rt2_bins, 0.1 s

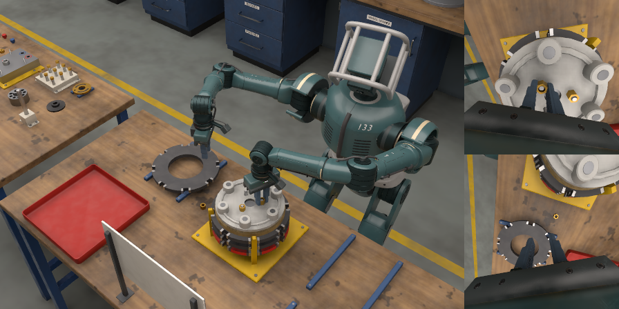R 420 -379 232, 0 0 -100, 87 49 0, 29. L 441 -110 185, 0 1 -100, 93 -37 0, 18. Base. Camera 1380 627 1490, -54 -50 -68, -65 76 -3

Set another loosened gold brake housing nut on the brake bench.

0 128 128 128 128 128 128 187 128 128 128 129 127 169 255 128 128 128
